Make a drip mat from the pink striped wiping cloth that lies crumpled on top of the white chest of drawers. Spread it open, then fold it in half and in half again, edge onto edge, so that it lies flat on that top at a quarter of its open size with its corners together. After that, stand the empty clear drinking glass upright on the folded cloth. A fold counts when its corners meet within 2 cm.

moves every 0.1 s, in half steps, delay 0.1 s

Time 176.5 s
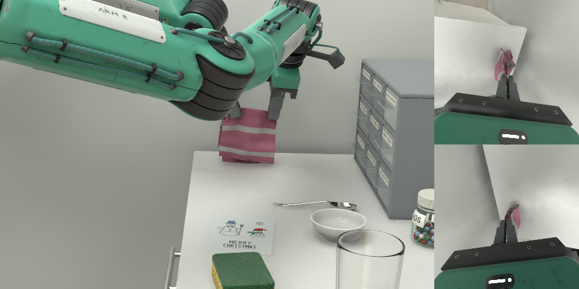C517 R532589592488591541500541409004e501548485 L515588591530587538500460592004e410517590

R500514450 L500512450
R500512452502500500500 L498512451502500500500
R500514454 L498514455502500500500
R500520456502500500500 L499520458504500502500
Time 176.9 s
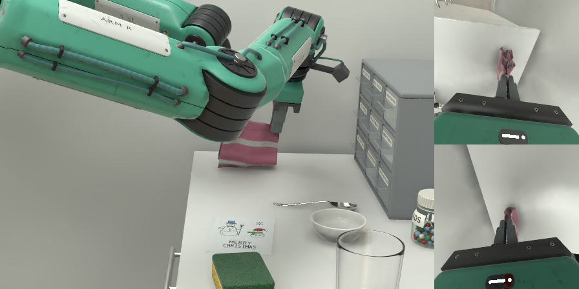C517 R533592582489590542500542409004e504552474 L516591581529587540500459591004e413520585

R499524458504500500500 L499524458
R500524456 L499524458504498500500
R500522456502500500500 L499520458504498500500
R500518456504500500500 L500516456
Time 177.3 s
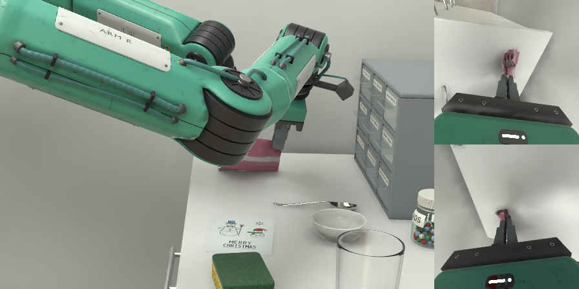C517 R534597573489589544500544410004e505556464 L517597572528586542500456590004e416523579

R500516456 L498514455502500500500
R499510464 L498510466502500500500
R499504476 L499506478502500502500
R497502490 L497502490
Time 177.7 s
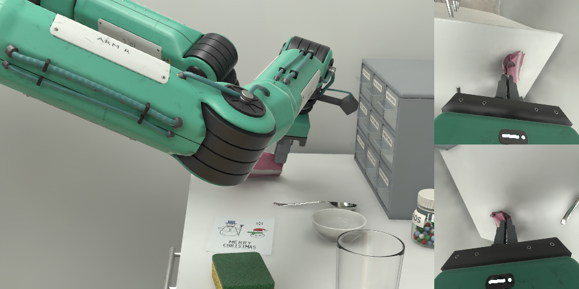C517 R534601564489588545500546411004e506559454 L517600563527586543500455589004e419525573

hold
hold
hold
R498496500502500500500
L496496500
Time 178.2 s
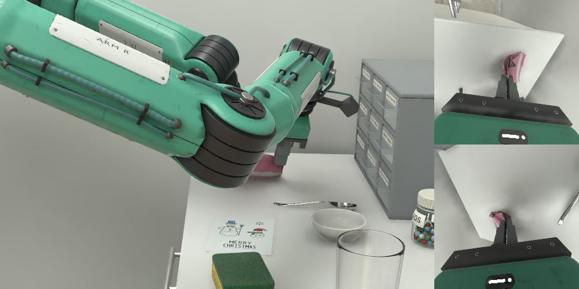C517 R534601564488588545500545411004e506559453 L517600563526586543500455589004e419525572

R498500498 L496498498
R499502496 L497502496502500498500
R497506490 L497506492
R498510486 L498510488502500500500
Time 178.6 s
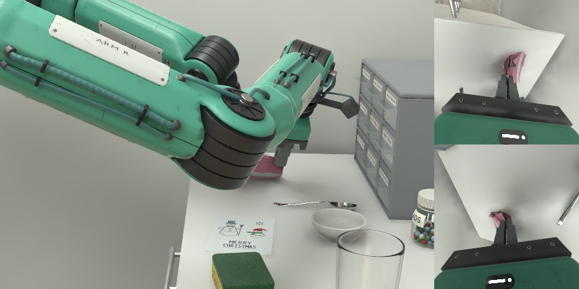C517 R534602563488588546500546411004e506560452 L517601562527586544500455589004e420526571

R498512486502500500500 L498512486
R498514486504500500500 L498514486502500500500
R498514486 L498514486502500500500
R498514486 L498514486502500500500
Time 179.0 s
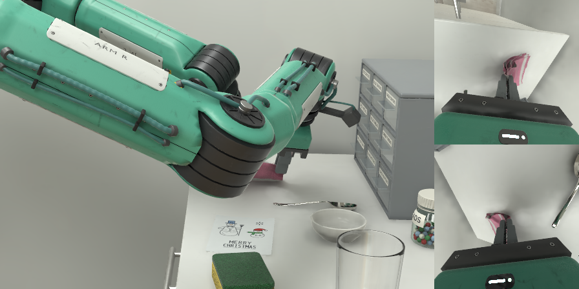C517 R534605560488587547500547412004e505561448 L517604559526586545500454589004e421527568

R498516488 L498514488
R500516488 L498516488
R499514490 L495514489
R497510492 L497508492
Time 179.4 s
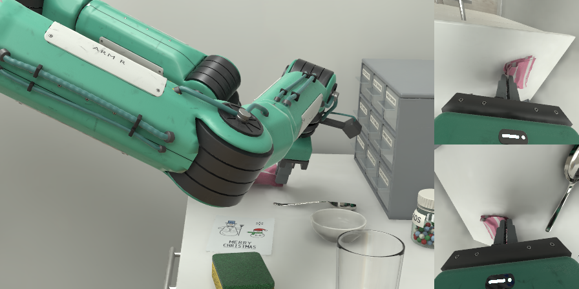C517 R535608558488587547500548412004e505563446 L518608556526585545500453588004e421530565

R497504496 L497504496
hold
R498498500
hold
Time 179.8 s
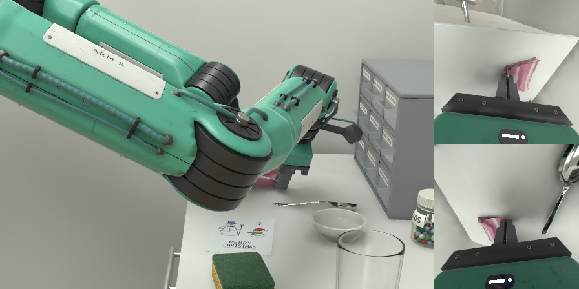C517 R535610556488587547500548412004e504563445 L518609555526585545500453588004e422531564

hold
hold
hold
L496496501
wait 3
R498496500500500498521
R498492500
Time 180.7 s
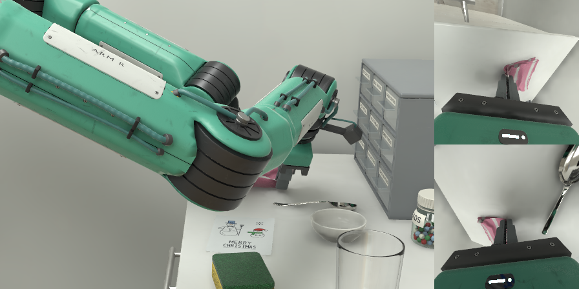C517 R535610556488587547500548412004e504563445 L518609555526585545500453588004e422531564

R499486496 L496496500500502496500
R499480492 L496496500501504494500
R497466492 L496498501501504490500
R495458493500498502500 L496498501500506486500
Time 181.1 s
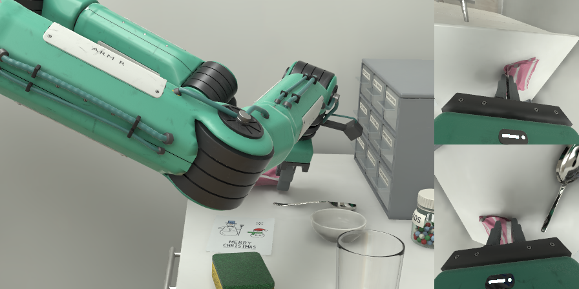C517 R535608556489587548500548412025e505563444 L517609555529585545501453588004e421530566

R483466508497490510500 L496498500500510482500
R471478525492482519500 L496498500501512478500
R465486538489476523500 L498498500499512478500
R463490540491476523500 L498496502499514478500
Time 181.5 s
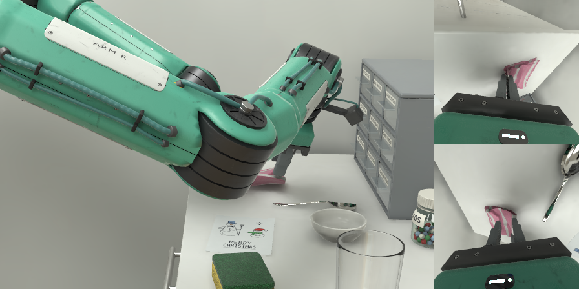C517 R532602557479587544503545411025e506560448 L517609555542580543500453588004e418529573

R461494537491478521500 L496496500501512478500
R459496535489478521500 L494498497500510480500
R453500534488482519500 L496498498500508486500
R450508532486486516500e483486572
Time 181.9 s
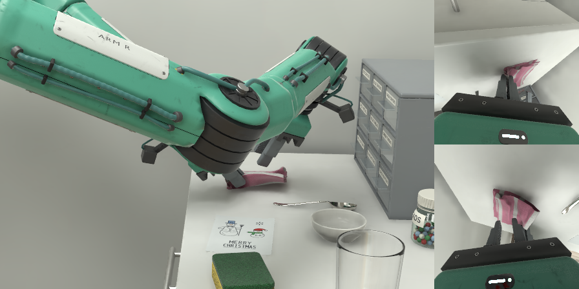C517 R524601566458585532512540409025e504558465 L517609555558572538500453588004e415528580

R450510528486488516500 L496498500500502496500
R452508528488488515500 L496498498500502496500
R452512526488488515500 L496498500500502496500
R455514521488490513500
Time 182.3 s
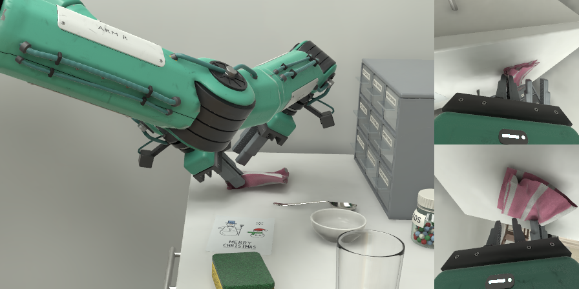C517 R514603572444581519516533407025e500556480 L517609555562569537501453588004e414528582

R464516512 L498498500500500498500
R475518505 L498498500
R486516500500500500500
R490510501
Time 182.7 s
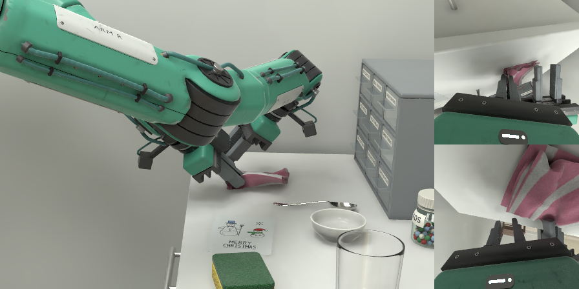C517 R506607576439578512519529406025e496557487 L517609555563569536500453588004e414528582

hold
hold
R496498498
hold
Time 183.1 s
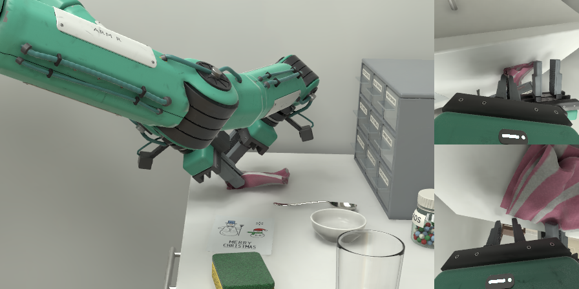C517 R505609576439578512519529406025e496558487 L517609555563569536500453588004e414528582

hold
R502496502
R505496505
R505496505
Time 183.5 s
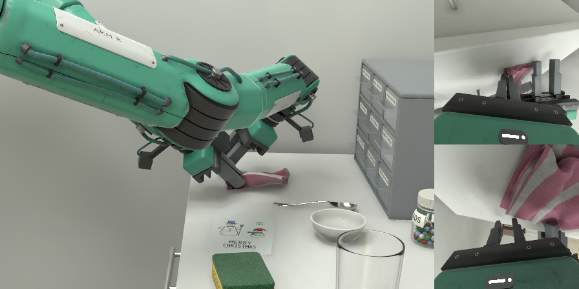C517 R506609576439578512519529406025e496558487 L517609555563569536500453588004e414528582

R505498505
R507498505
R507498505
R506500503
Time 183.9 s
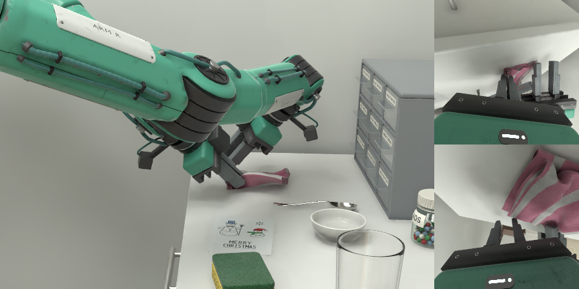C517 R508609577439578512519529406025e495556490 L517609555563569536500453588004e414528582

R504504500
R502504498
R498504500
R496498500
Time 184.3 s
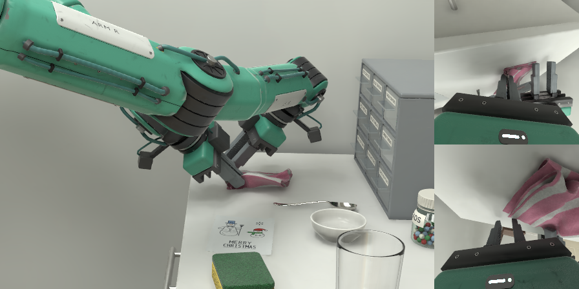C517 R510610578439578512519529406025e494555493 L517609555563569536500453588004e414528582

hold
hold
hold
hold
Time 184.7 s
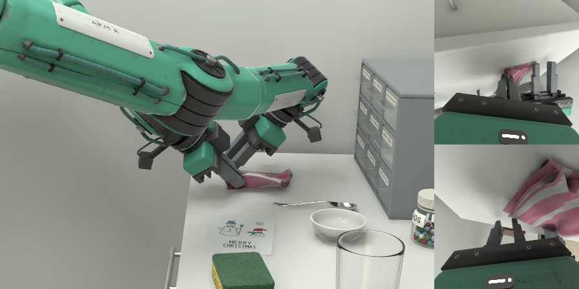C517 R509610578439578512519529406025e494555493 L517609555563569536500453588004e414528582

hold
R498498498
R498500498
L499498496
L499498492
L499498490
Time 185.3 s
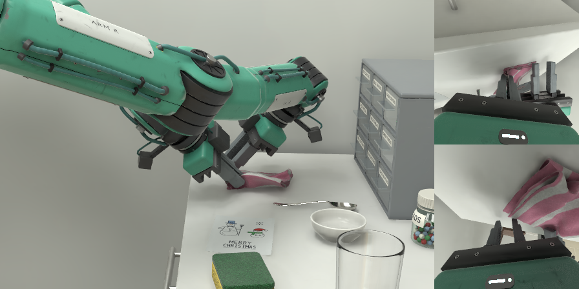C517 R510610578439578512519529406024e494555493 L517609555563569536500453588004e414528582

L498498488
L497498490
L499498492
hold
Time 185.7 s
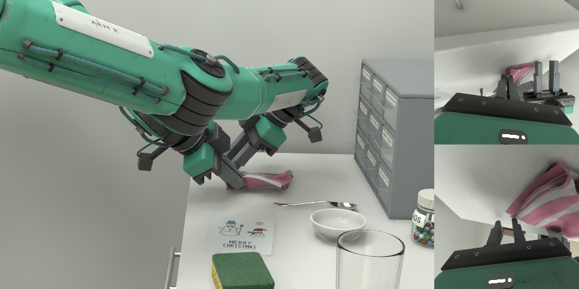C517 R510610578439578512519529406025e494555493 L517609553563569536500453588004e415528580

hold
hold
L498498504
L497498508
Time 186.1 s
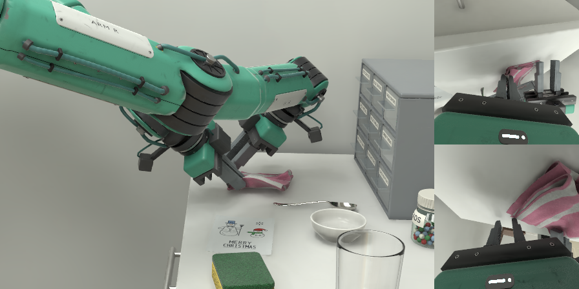C517 R510610578439578512519529406025e494555493 L517609552563569536500453588004e415528580

hold
hold
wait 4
L498500500
hold
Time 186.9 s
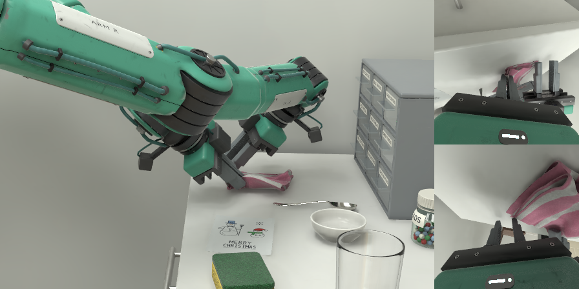C517 R510610578439578512519529406025e494555493 L517609553563569536500453588004e415528580

hold
hold
L498498502500500500517
hold
L498496500
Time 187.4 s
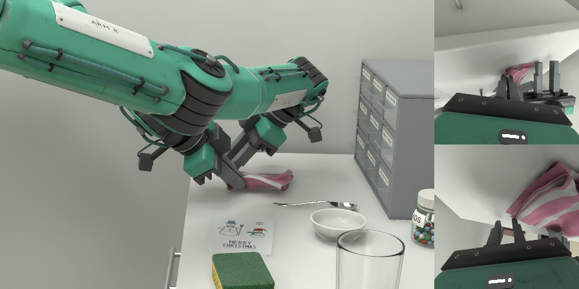C517 R510610578439578512519529406025e494555493 L517609553563569536500453588010e415528580

L496492498
L494488497
L487480494
L479470489
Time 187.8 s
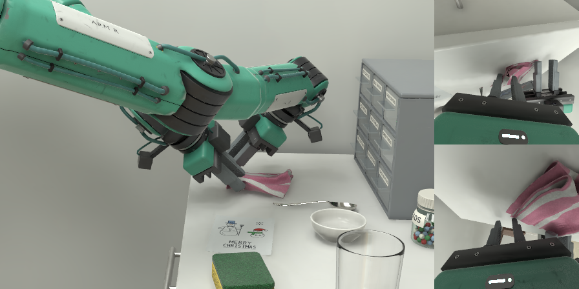C517 R510610578439578512519529406025e494555493 L517608553563569536500453588021e415528581

L471458486
L470456484
L479470489
hold
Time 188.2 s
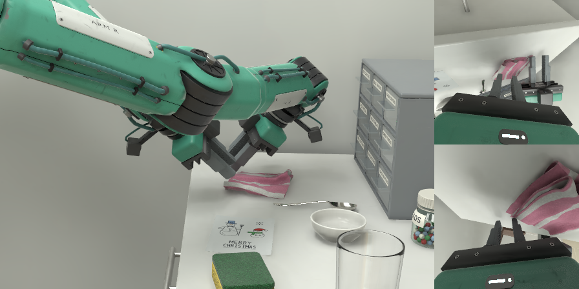C517 R510610578439578512519529406025e494555493 L512600550563569536500453588021e413521584

hold
hold
R494494501 L494496499498500500500
R492488501500500498500 L490494501496500500500
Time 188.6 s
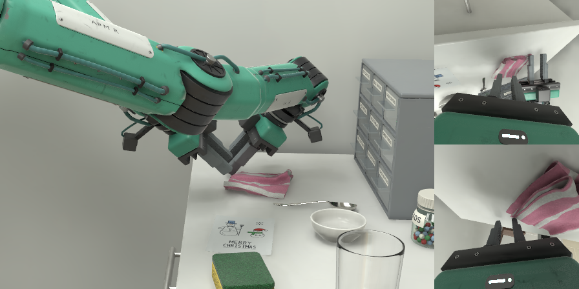C517 R510610578439578512519529406025e494555493 L511599549563569536500453588021e413521584

R494480501499504494500 L484492502490500501500
R498474500497508490500 L478490501485500504500
R502476498496514481500 L471490502480496512500
R509480495493518475500 L467492504476494517500
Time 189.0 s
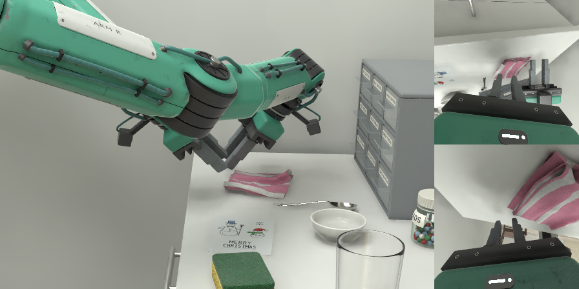C517 R509607578442581512517527405025e496555490 L508598549562572531501459591021e411519588

R513482494492520471500 L466492502473494519500
R513482494493520473500 L468492502476494517500
R509486493495516479500 L474492501480496514500
R505490495496510485500 L482494500487498508500
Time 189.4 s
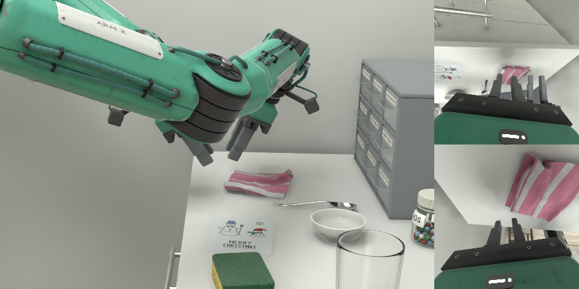C517 R512603577462591515508519402025e500555482 L502597550551584520501477597021e406518594

R500494498 L490496501493498505500
hold
R498498500500500500500
hold
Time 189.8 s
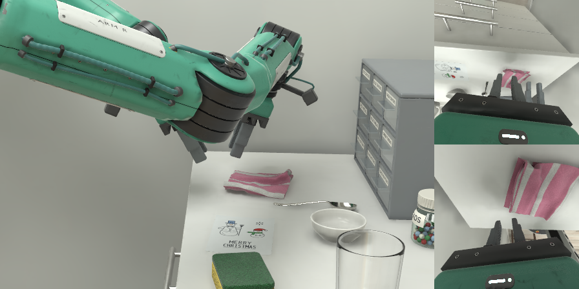C517 R513602576468594515505517402025e501554480 L500596550547587515500483599021e405518596

R498498500500500500526 L496498500
R500498498500492498500
R502498496499484496500
R505498493499476494500
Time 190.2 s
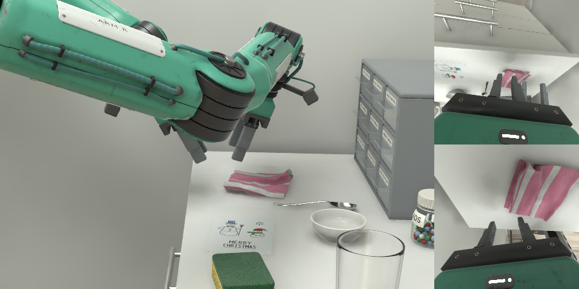C517 R514602576468594514509517402051e501554480 L500596550547587515500483598021e405518596

R507496493499468492500
R509498493499464490500
R509498491499464490500
R511498491499466490500
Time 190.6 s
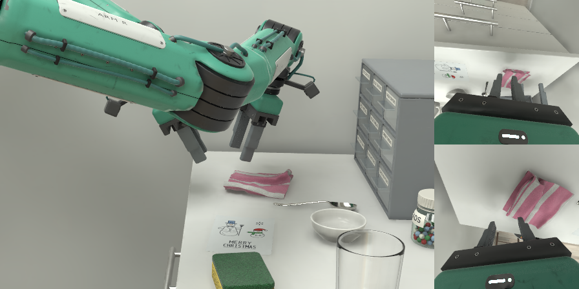C517 R516602575472596506532515407051e501551483 L500596550547587515500483598021e405518596

R511498491499466490500
R509498491497464492500
R509498493497464492500
R511496495499464490500e498482514
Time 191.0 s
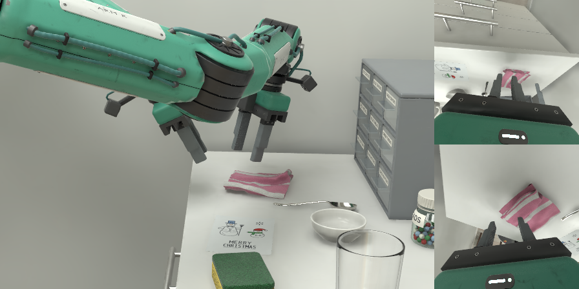C517 R519602573478598498557511418051e501549485 L500596550547587515500483598021e405518596

R511498493499464490500e501482510
R511498491499466490500
R511498493499466492500
R511496493499464492500
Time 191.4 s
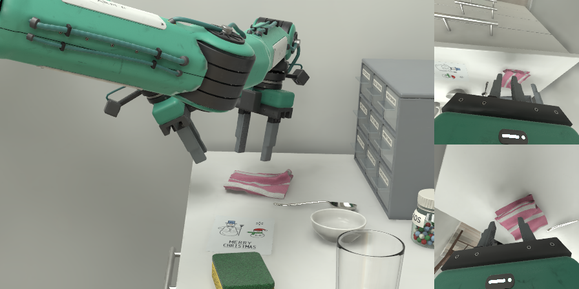C517 R522602572487599493577506436051e501546486 L500596550547587515500483598021e405518596

R509498493499466490500
R507498495499474492500
R504498497499482496500
hold
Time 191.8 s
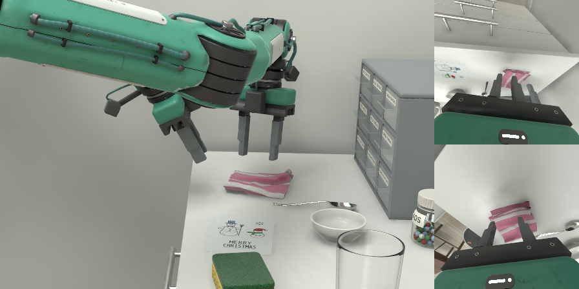C517 R524602571494599490589501455051e502544486 L500596550547587515500483598021e405518596

R498498500500498498500
hold
hold
R506498499502502500540 L505502511498502498480
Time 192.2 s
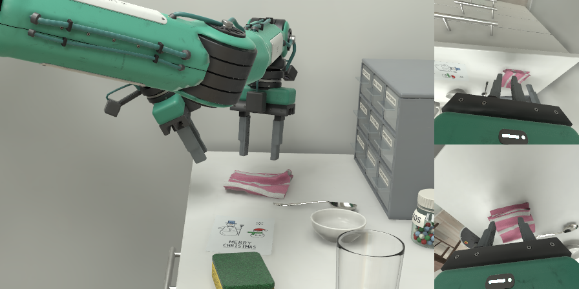C517 R524602571496599490590500457051e502544486 L500596550547587515500483598021e405518596

R514498500504504499540 L513508524497506494500
R524500499507506495540 L523512539495508491500
R532502500509508495527 L530514548493510489500
R534504500511510495500 L532516552494510487500
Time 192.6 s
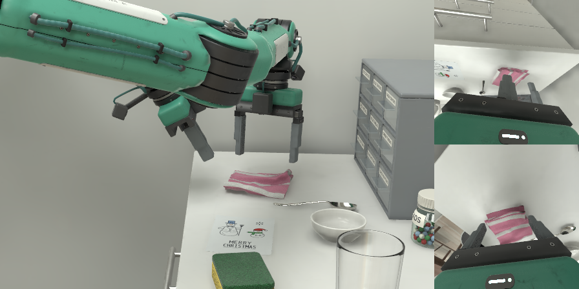C517 R529603571497600494589500454105e502544485 L504598556551585511504485599000e403520598

R528506500509508495500 L530518550494510487500
R518508500505506495500 L525518543496508487500
R512512501 L520520533495506489500
R506516503502500500500 L517522528495506491500
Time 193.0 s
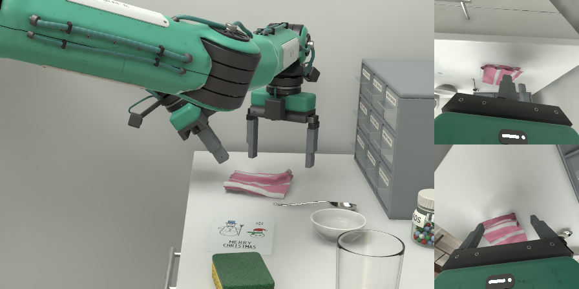C517 R535605571500600499586500449105e503545483 L510603566559581503510489599000e399526602

R502518502 L515522526495504491500
R498514502 L510518517497504494500
R496506500 L505510511499502496500
R498500500 L500504504
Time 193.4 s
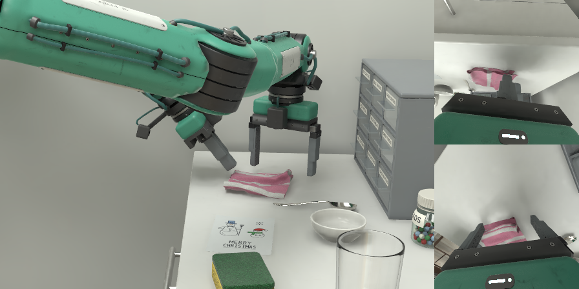C517 R536609572499600500586501449105e502546485 L514607571563578499513491599000e398531603

hold
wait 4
L496496498
hold
hold
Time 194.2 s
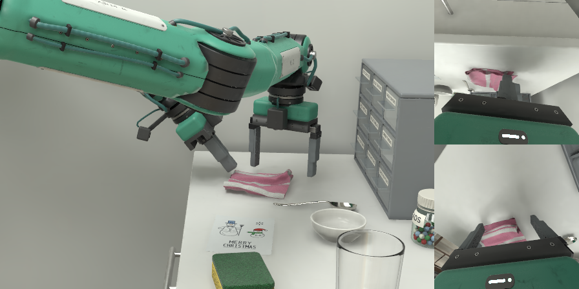C517 R536609572499600500586500449105e502546485 L514608571563578499512491599000e397532603

hold
R496502500 L500500500
R496506500 L502502498
R496510500 L502506496
R496510500 L504508499
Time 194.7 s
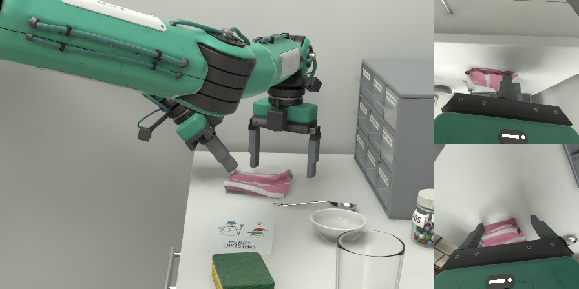C517 R536610572499600500586500449105e501547485 L514608571563578499512491599000e398532602

R496508500 L502506500
R496504500 L500504500
R496502500
hold
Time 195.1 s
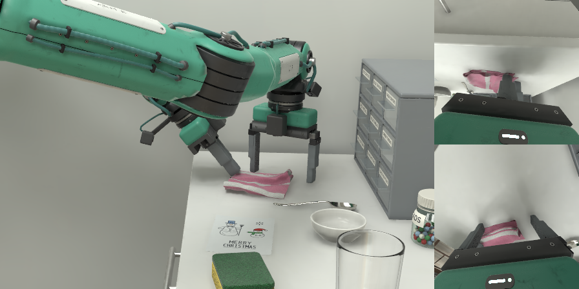C517 R536612572499600500586500449105e501548485 L516610571563578499512491599000e399533601

hold
hold
R496498500499500496500 L496500500
R496498500497500494500 L496502500
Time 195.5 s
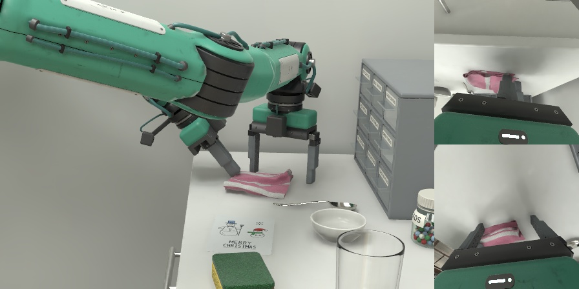C517 R536612572500600500586500449105e501548485 L516610571563578499512491599000e399534601

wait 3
L498500500
hold
R498500500 L498502500
L498504500
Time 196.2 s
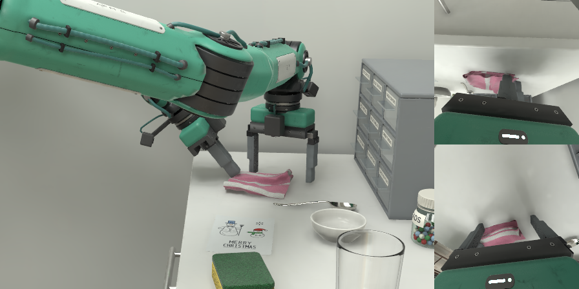C517 R535612572502600499586498449105e501548486 L516611571563577499512491599000e399534601

R496502498 L496506500
R493502495
R491502493
R489502493
R491502493
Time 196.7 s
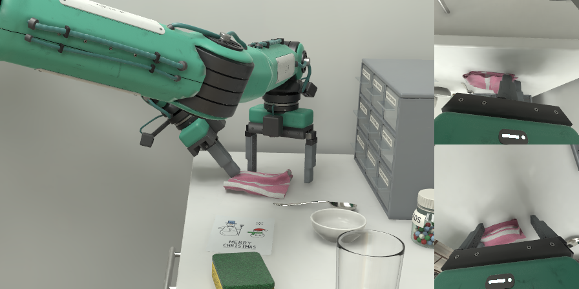C517 R534612571502600499586498449105e501548485 L515611571564577499512491599000e399534601

R493502493
R495502495
hold
hold
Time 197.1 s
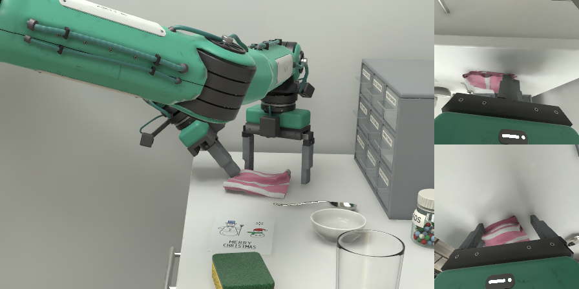C517 R533612570502600499586498449105e502549483 L515611571564577499512491599000e399534601

R498494498
R498486498498500498500
R504474497497500494500
R507466493495500491500
